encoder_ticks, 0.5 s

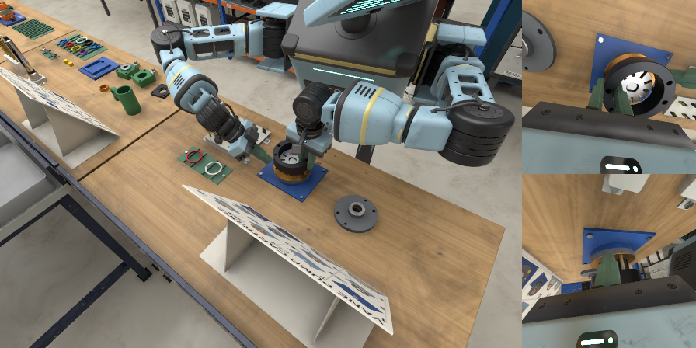R joints 131 60 -109 122 -56 51 -59, 397 -139 875, -17 64 -75, -97 -26 1, 0. L joints 133 12 -94 111 -80 83 -94, 387 -18 903, 0 -2 -100, -22 -98 2, 18. Torso joints 342. Base. Camera 907 148 1522, -54 -33 -77, -45 89 -7
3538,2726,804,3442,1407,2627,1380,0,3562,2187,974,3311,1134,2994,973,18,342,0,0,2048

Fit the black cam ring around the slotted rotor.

3538,2727,804,3441,1408,2628,1378,0,3562,2182,978,3309,1129,2988,982,0,342,0,0,2048
